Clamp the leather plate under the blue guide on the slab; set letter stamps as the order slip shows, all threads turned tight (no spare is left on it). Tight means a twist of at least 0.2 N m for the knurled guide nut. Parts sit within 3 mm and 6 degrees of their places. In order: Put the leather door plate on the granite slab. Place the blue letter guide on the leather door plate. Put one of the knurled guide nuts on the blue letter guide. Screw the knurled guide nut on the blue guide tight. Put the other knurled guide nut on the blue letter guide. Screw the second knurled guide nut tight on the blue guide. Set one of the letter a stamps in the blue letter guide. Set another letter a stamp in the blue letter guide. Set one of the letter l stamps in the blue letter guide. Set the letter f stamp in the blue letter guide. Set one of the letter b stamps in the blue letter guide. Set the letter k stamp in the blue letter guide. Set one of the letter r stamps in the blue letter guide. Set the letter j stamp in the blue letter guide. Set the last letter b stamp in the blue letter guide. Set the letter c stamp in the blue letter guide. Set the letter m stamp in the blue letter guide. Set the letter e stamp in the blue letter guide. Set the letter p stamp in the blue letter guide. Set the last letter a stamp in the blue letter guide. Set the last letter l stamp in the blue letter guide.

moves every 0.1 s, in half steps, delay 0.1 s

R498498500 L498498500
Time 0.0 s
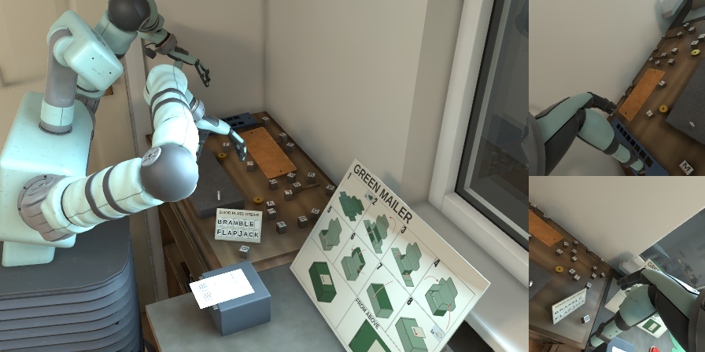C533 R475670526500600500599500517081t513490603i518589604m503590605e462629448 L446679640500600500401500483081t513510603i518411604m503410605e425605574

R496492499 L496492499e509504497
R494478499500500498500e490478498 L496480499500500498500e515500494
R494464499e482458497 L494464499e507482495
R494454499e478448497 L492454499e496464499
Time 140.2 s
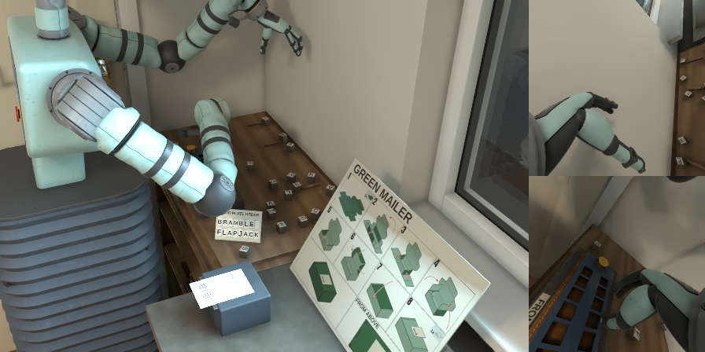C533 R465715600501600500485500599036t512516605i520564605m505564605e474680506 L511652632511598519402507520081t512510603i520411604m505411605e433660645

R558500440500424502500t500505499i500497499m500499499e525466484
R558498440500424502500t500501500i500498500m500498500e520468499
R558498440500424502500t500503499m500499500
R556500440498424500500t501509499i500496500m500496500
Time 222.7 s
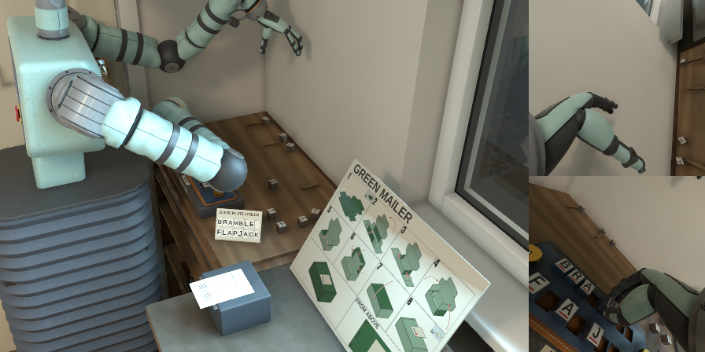C533 R465715590504600499593497537014t513525604i520551606m505552605e479673517 L510651632511598519402507520081t512510603i520411604m505411605e433660645

R498508498498500500500
R498508498
R498504500
hold
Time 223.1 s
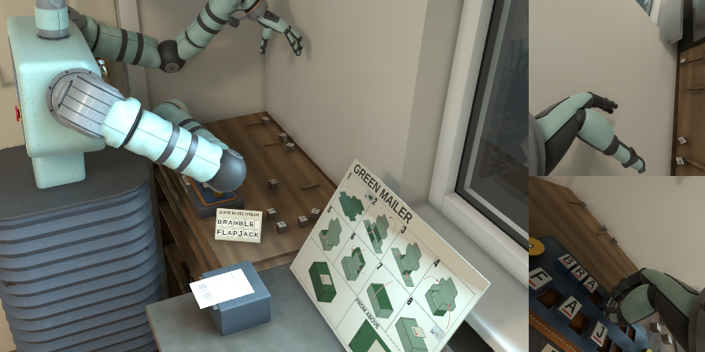C533 R465717590504600497593497537014t513525604i520551606m505552605e479673518 L510651632511598519402507520081t512510603i520411604m505411605e433660645

hold
Rt501514496i499492497m500495498
Rt500505499i500497499m500498499
Rt500499500i500501500m500501500
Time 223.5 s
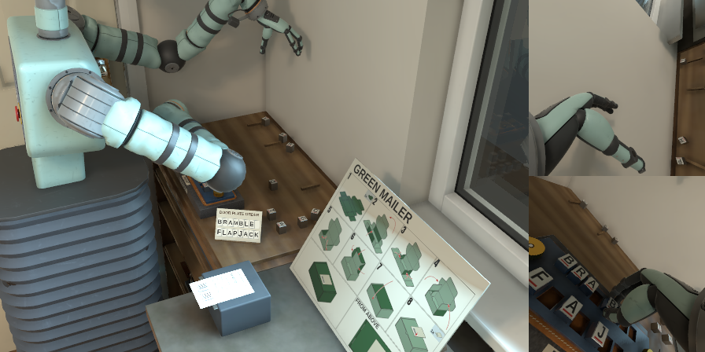C533 R465717590504600497593497537014t513524604i520551606m506552605e479673518 L510651632511598518402507520081t512510603i520411604m505411605e433660645

Rt500499500m500501500
Rt500498500i499502500m500502500
Rt500498500i500502500m500502500
Rt500495500i500506500m500505500
Rt500494500i500508500m500507500
Rt500497500
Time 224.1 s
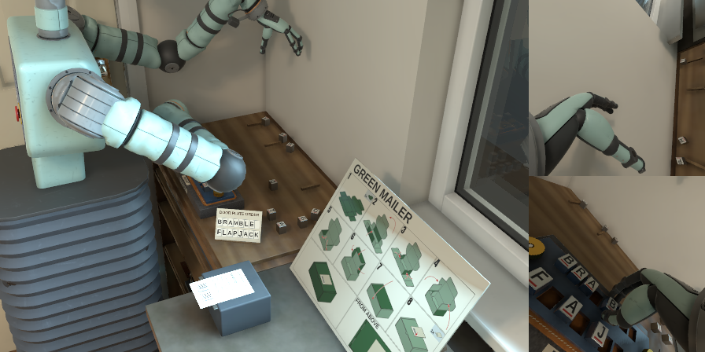C533 R465717590504600497593497537024t512520605i520556606m506556605e479673518 L510651632511598519402507520081t512510603i520411604m505411605e433660645

hold
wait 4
R498496498
R498484498
R498470500
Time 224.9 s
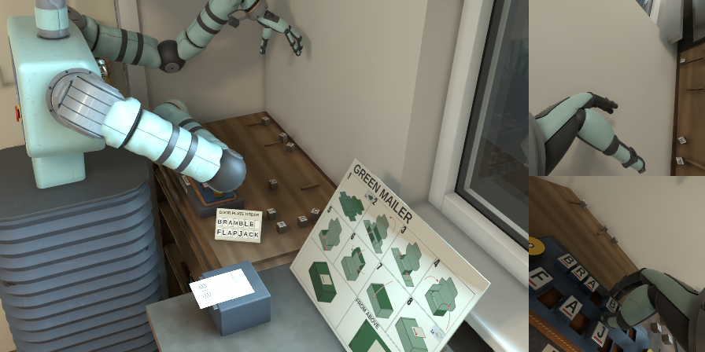C533 R465717590504600497593497537031t512518605i520561606m506561605e479673518 L510651632511598519402507520081t512510603i520411604m505411605e433660645

R498464500
R498464500
R498476500
hold
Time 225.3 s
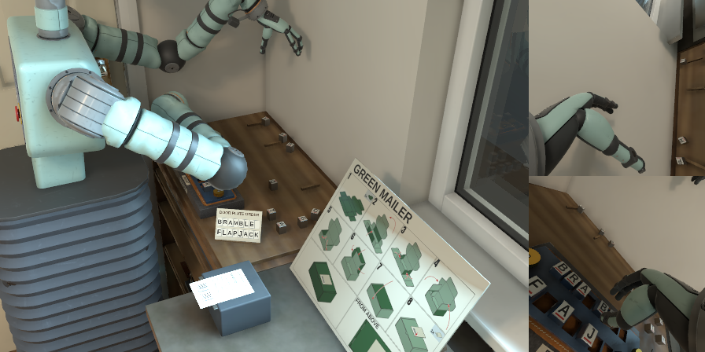C533 R465711590504600497593497537031t512518605i520561606m506561605e479672518 L510651632511598519402507520081t512510603i520411604m505411605e433660645

hold
hold
Re479530493
Re450570484
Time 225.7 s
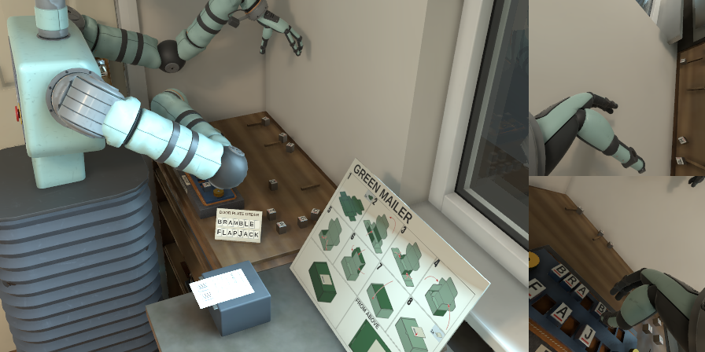C533 R465710590504600497593497537031t512518605i520561606m506561605e479672519 L510651632511598518402507520081t512510603i520411604m505411605e433660645

Re430584483
R498498498500500498500e423578488
Re422566494
Re423556500
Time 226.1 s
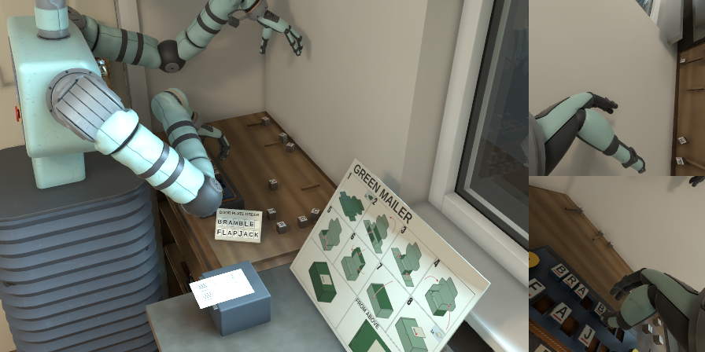C533 R465710590503600497593498537031t512518605i520561606m506561605e465688515 L510651632511598518402507520081t512510603i520411604m505411605e433660645

Re445534501
hold
hold
hold
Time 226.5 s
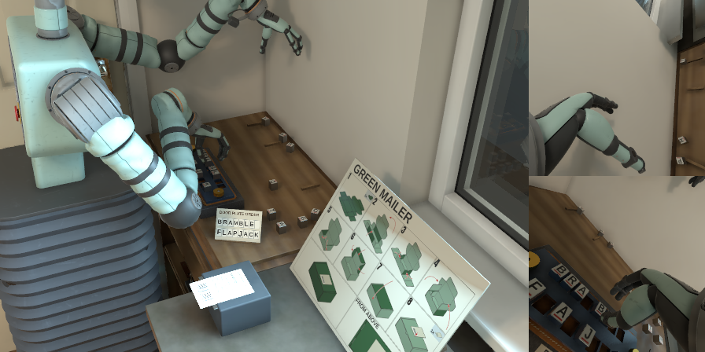C533 R465710590504600497593497537031t512518605i520561606m506561605e454696515 L510651632511598519402507520081t512510603i520411604m505411605e433660645

R516500488498494500500
R538504476494486497500
R567508460490476496500
R589510447488468496500
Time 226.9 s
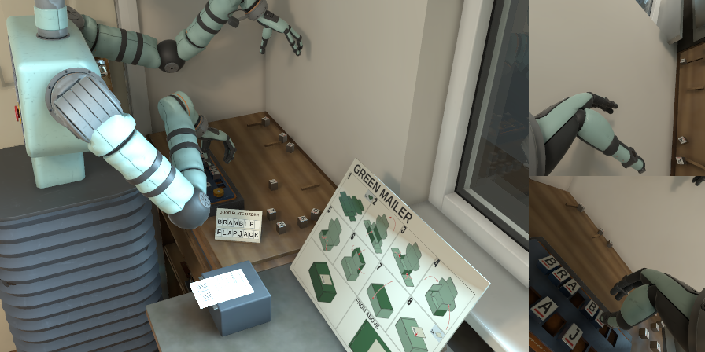C533 R471711587506600494590497544031t512518605i520561606m506561605e459693511 L510651632511598518402507520081t512510603i520411604m505411605e433660645

R598512441489464494500
R601512439489464492500
R600510441489464492500
R600512443489464492500e530426428
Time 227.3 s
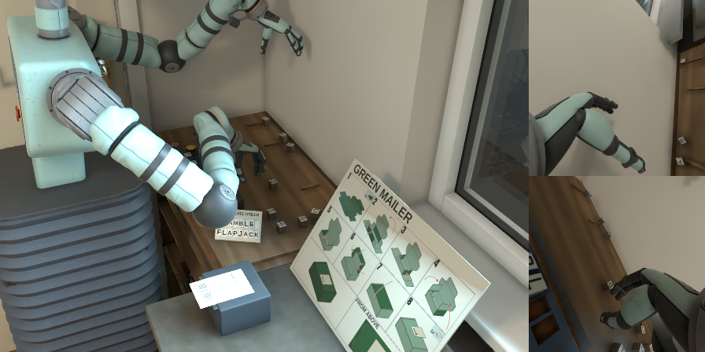C533 R494714574513598488575498566031t512518605i520561606m506561605e475677491 L511652632511598519402507520081t512510603i520411604m505411605e433660645

R600514443491464491500
R600514441491462491500
R596512442492462489500
R592510446494466489500
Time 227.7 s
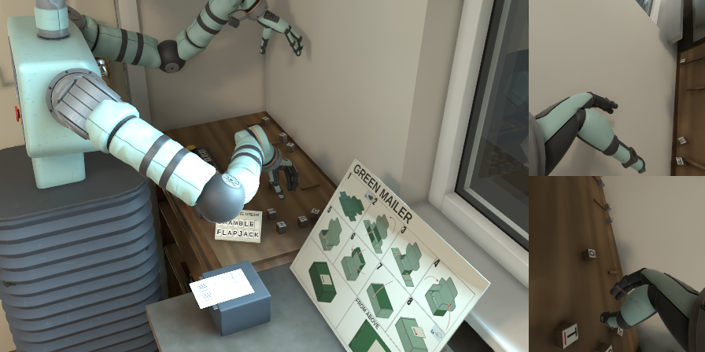C533 R517718561524596485553500585031t512518605i520561606m506561605e479663477 L511651632511598519402507520081t512510603i520411604m505411605e433660645

R570512456495474491500
R547508473497482493500
R522504487499490496500
hold
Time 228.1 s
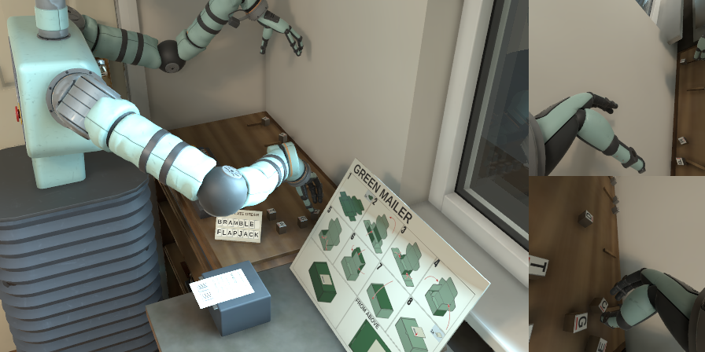C533 R532721553532594487538500593031t512518605i520561606m506561605e481656473 L511651632511598519402507520081t512510603i520411604m505411605e433660645

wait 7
R496496501
hold
R498496502
hold
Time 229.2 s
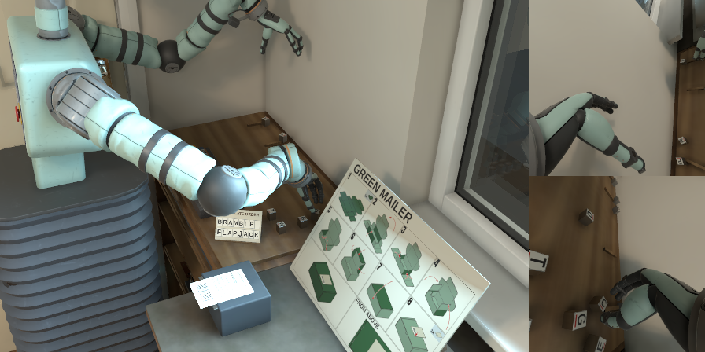C533 R532721553532594487537500593031t512518605i520561606m506561605e481656473 L511651632511598519402507520081t512510603i520411604m505411605e433660645

hold
R496506501t500504500i500495500m500497500
R496516501500500502500t500506500i500493500m500495500
R496520501t500506500i500493500m500495500
R496518501t500505500i500493499m500495500
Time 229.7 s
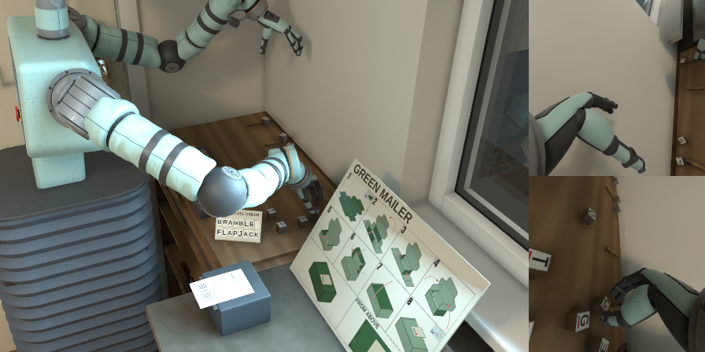C533 R532723553532594487537500593025t512520605i520557606m506559605e481657474 L510651632511598519402507520081t512510603i520411604m505411605e433660645

R498510502t500504500i500493499m500495500
Rt500505500i500497500m500495500
Rt500500499i500499500m500494500
Rt501507498i500497499m500498499
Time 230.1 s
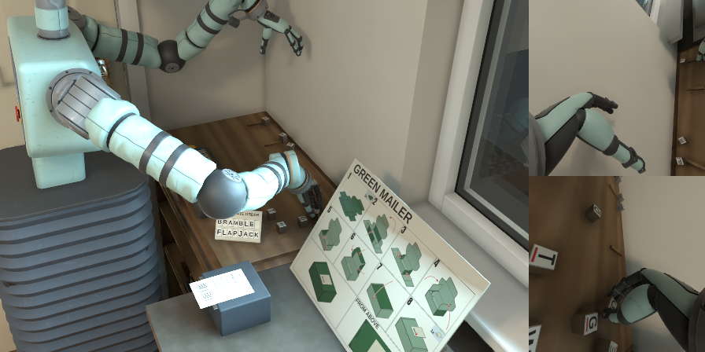C533 R532726553531594487537500593016t512524605i520552606m506553606e480658475 L511651632511598519402507520081t512510603i520411604m505411605e433660645

R498498500t501513496i499493497m499495497
Rt502519494i499491497m499494496
hold
hold
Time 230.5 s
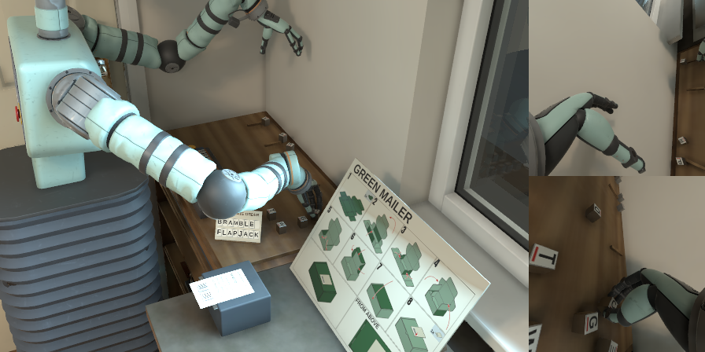C533 R532726553531594487537500593014t512525604i520551605m505552605e480658475 L511651632511598519402507520081t512510603i520411604m505411605e433660645

Rt502517495m500493497e511484506
Ri498491497e522458512
Re529444519
Re529442525
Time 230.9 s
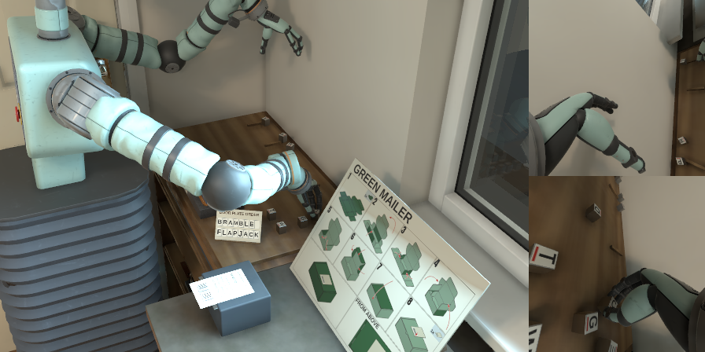C533 R532726553532594487537500593014t512525604i520551605m506552605e482654475 L511651632511598519402507520081t512510603i520411604m505411605e433660645

Re526444528
Re523448532
Re521452534
Re520454538
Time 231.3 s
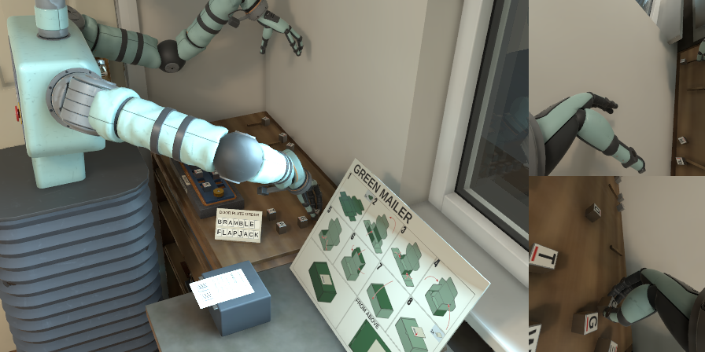C533 R532726553532594487537500593014t512525604i520551605m506552605e488642480 L511651632511598519402507520081t512510603i520411604m505411605e433660645

Re515464533
hold
hold
hold
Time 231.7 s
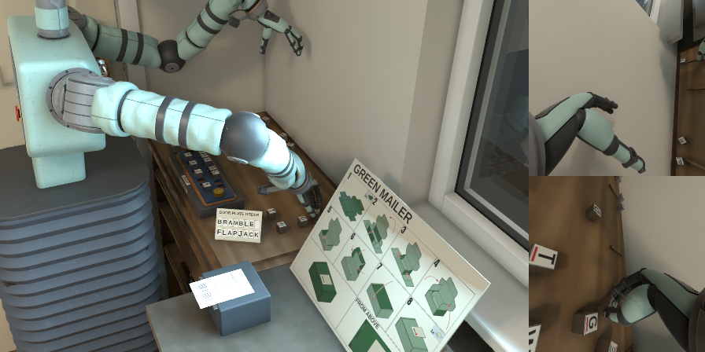C533 R532726553531594487537500593014t512525604i520551605m506552605e490635486 L511651632511598519402507520081t512510603i520411604m505411605e433660645

R496476499500502500500
R490452502500504500500
R468434511500510500500e501452496
R444422520500516500500
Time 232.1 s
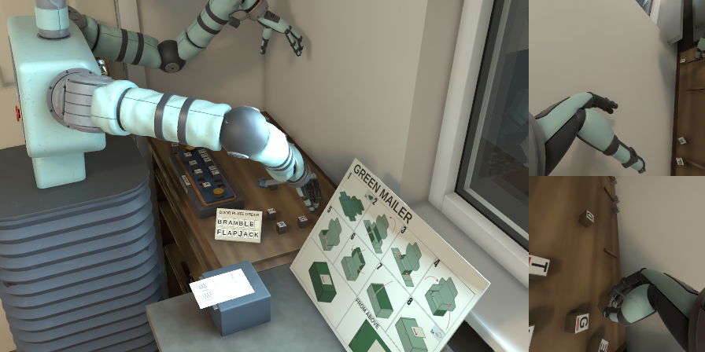C533 R530720553531594487540500592014t512525604i520551605m506552605e490631484 L511651632511598519402507520081t512510603i520411604m505411605e433660645

R429412525500520500500
R423406526500524500500
R419408528498526500500
R416414529498526500500e505452535
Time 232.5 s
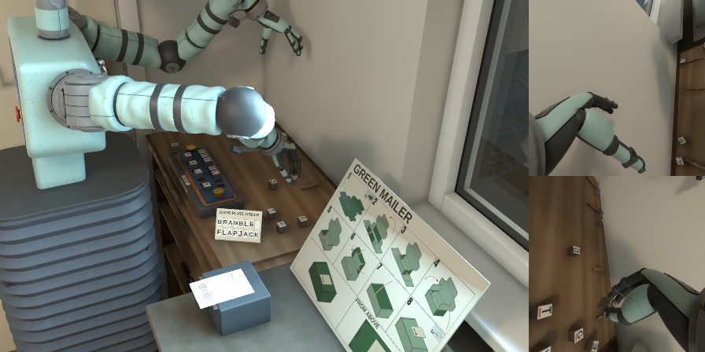C533 R515701558529594482554499584014t512525604i520551605m506552605e489621483 L510651632511598519402507520081t512510603i520411604m505411605e433660645

R412430531500526502500e508456554
R410448532500528502500
R410472532498528500500
R410494532498528500500
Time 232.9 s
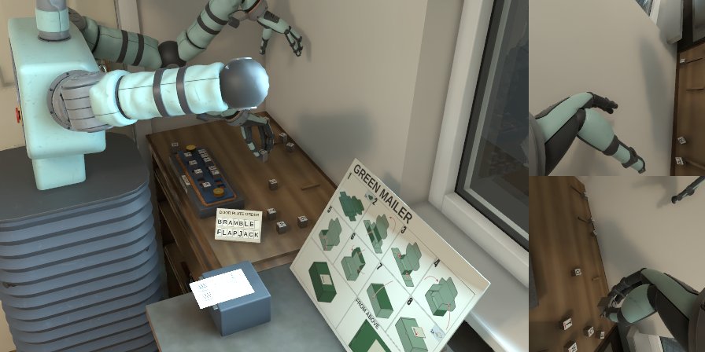C533 R496688564524594477570500572014t512525604i520551605m506552605e491612493 L510651632511598519402507520081t512510603i520411604m505411605e433661645

R408520530500528500500
R410542530500528500500
R410558532500528500500
R410566530500528500500
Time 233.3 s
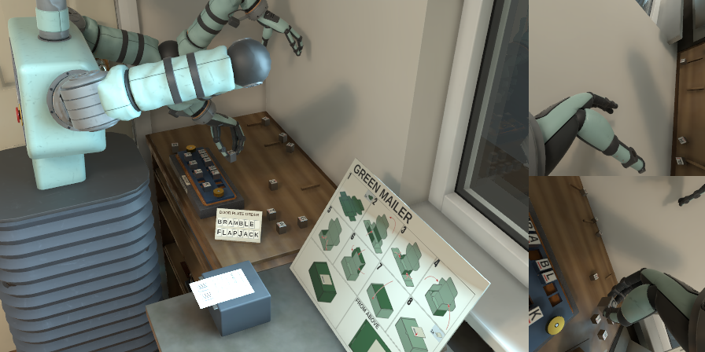C533 R477695571519594472583500555014t512525604i520551605m506552605e492613519 L510651632511598519402507520081t512510603i520411604m505411605e433660645

R419566528502526500500
R432562522502520502500
R460556512500512502500
R484546501
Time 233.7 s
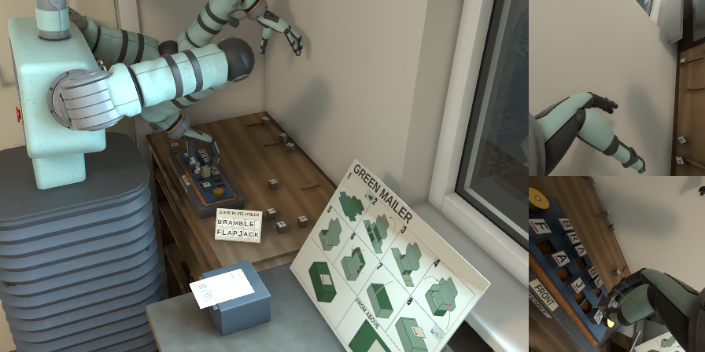C533 R461709576514594469592500540014t512525604i520551605m506552605e483622546 L510651633511598518402507520081t512510603i520411604m505411605e433660645

R496526497
R498506498502500500500
hold
hold
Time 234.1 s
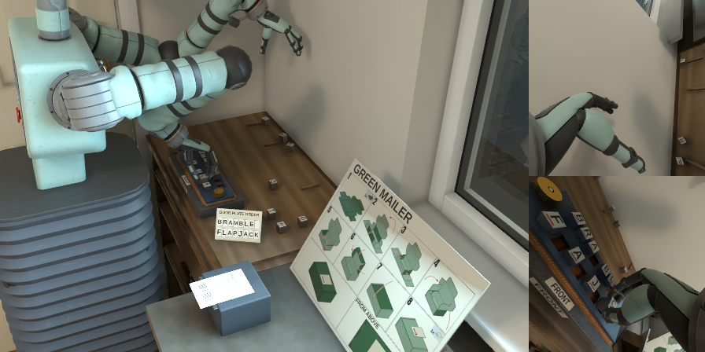C533 R460715576513594469592500539014t512525604i520551605m506552605e481628549 L511651632511598519402507520081t512510603i520411604m505411605e433660645

hold
hold
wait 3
R501498496
hold
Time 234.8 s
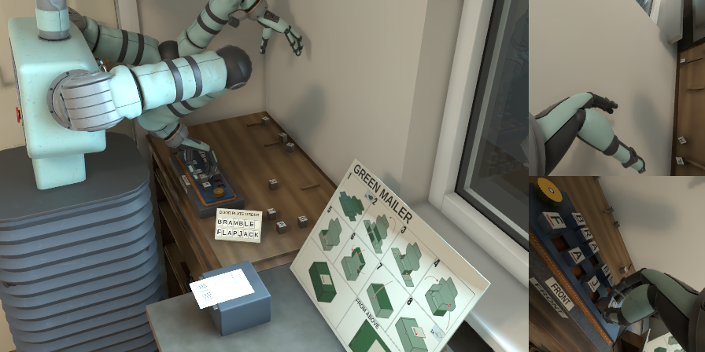C533 R460715576513594469592500539014t512525604i520551605m506552605e482628549 L510651632511598518402507520081t512510603i520411604m505411605e433660645

hold
hold
R500498498502504500500
R501500496506510503500
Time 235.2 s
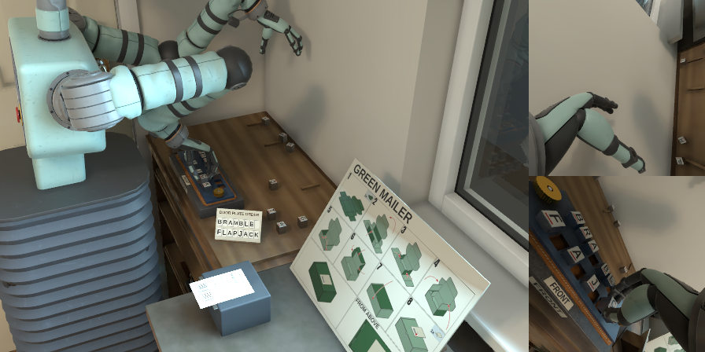C533 R460715576513594469592500539014t512525604i520551605m506552605e482628549 L510651632511598518402507520081t512510603i520411604m505411605e433660645

R499502494506510503500
R499506496504506503500
R498508498e504518488
R498508498
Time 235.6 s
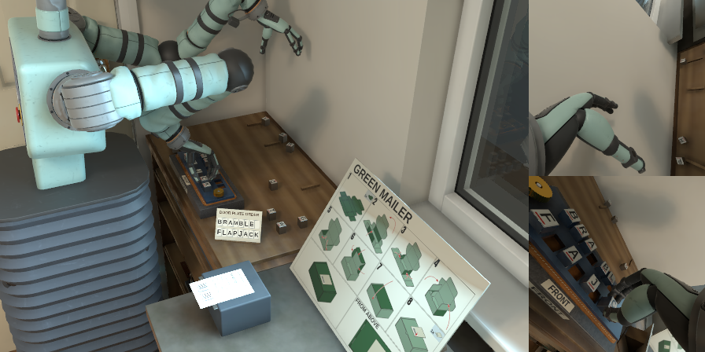C533 R460716575509595471594501533014t512525604i520551605m506552605e483629547 L510652632511598518402507520081t512510603i520411604m505411605e433660645

R498504498
hold
hold
R498498498t502513496i498492497m499495498
Rt501505499i499497499m500498499
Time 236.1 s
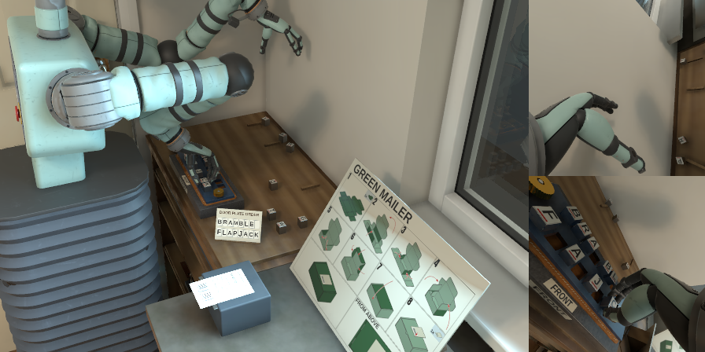C533 R460717575509595471594501533014t513525604i520551605m506552605e483631547 L510652633511598518402507520081t512510603i520411604m505411605e433660645

Rt500499500i500501500m500501500
Rt500499500
Rt500498500i500502500m500502500
Rt500498500i500502500m500502500
Rt500495500i500506500m500505500
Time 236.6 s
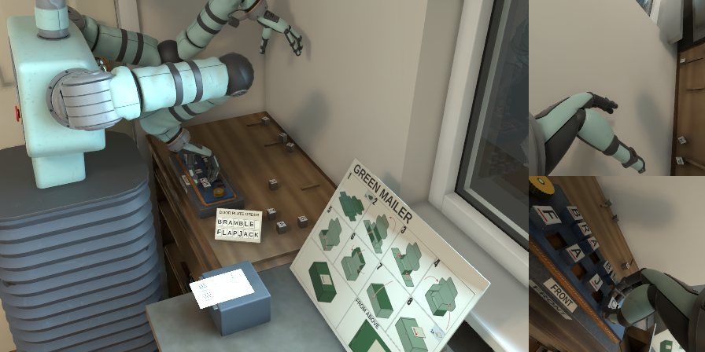C533 R460717575509595471594501533018t513523605i520553606m506554605e483631547 L510651632511598518402507520081t512510603i520411604m505411605e433660645

Rt500495500i500507500m500505500
Rm500504500
hold
hold
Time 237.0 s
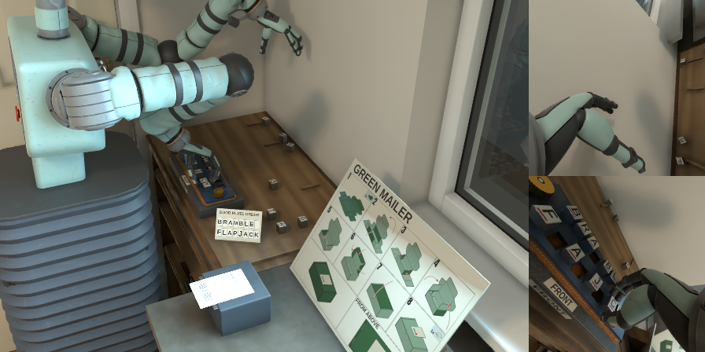C533 R460718575509595471594501533028t512519605i520560606m506559605e483631547 L510651632511598518402507520081t512510603i520411604m505411605e433660645

hold
hold
hold
R498496500
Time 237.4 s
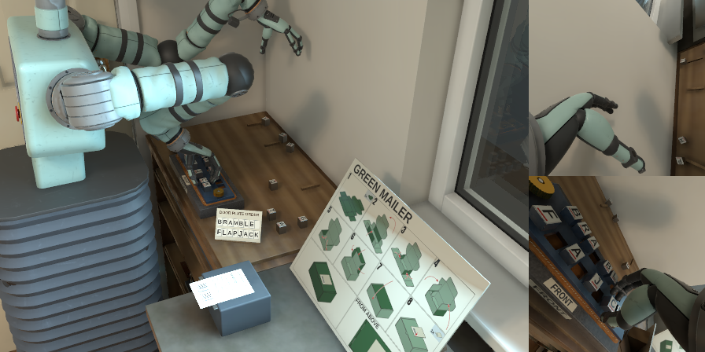C533 R460718575509595471594501533030t512518605i520561606m506560605e483631547 L510651632511598518402507520081t512510603i520411604m505411605e433660645

R498480502
R495464505500496500500
R486468526504480501500
R474482553508462503500
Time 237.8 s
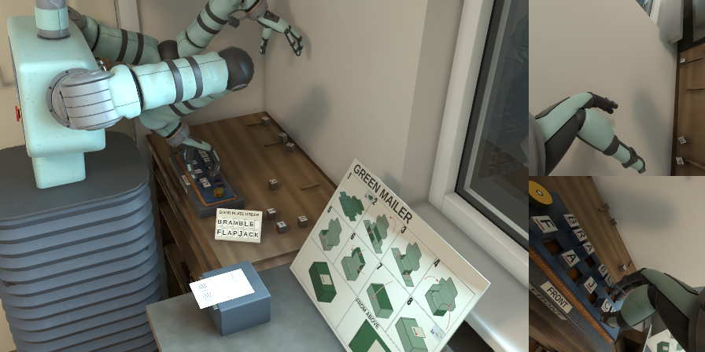C533 R460713577510596472593501537030t512518605i520561606m506560605e483628547 L510651632511598518402507520081t512510603i520411604m505411605e433660645

R461494579509444506500
R452498600513430508500
R449498607514424512500
R448498609512422514500
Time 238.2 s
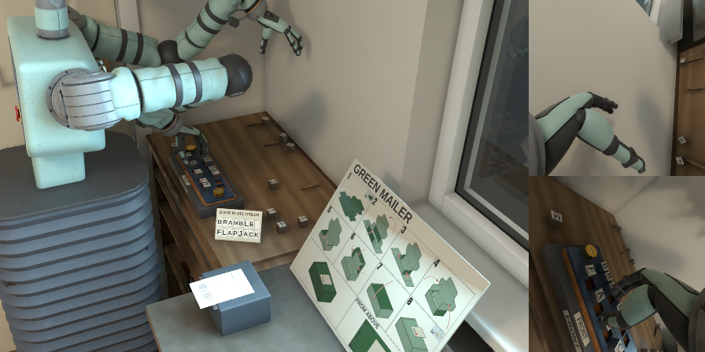C533 R451712596514598485568501573030t512518605i520561606m506560605e482632548 L510651632511598518402507520081t512510603i520411604m505411605e433660645

R448500611510420516500e493514509
R450506612510420516500e487504520
R453520608507424517500
R456536598503430517500
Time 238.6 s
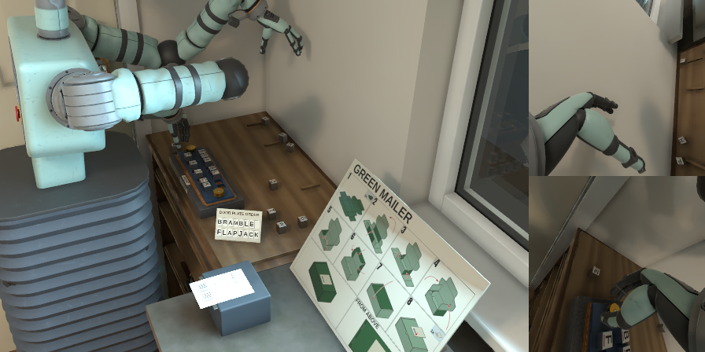C533 R440714620508600497516502599030t512518605i520561606m506560605e480635551 L510651632511598519402507520081t512510603i520411604m505411605e433660645

R466536578504446513500
R478528551505464509500
R490516527503480505500
hold
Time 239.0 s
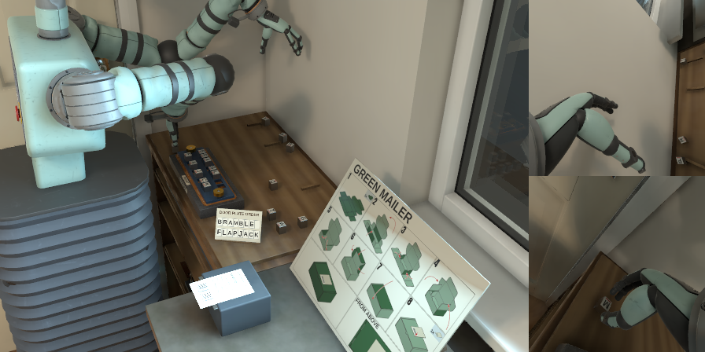C533 R433722635501600499480501598030t512518605i520561606m506560605e472637560 L510652633511598518402507520081t512510603i520411604m505411605e433660645

hold
hold
hold
hold
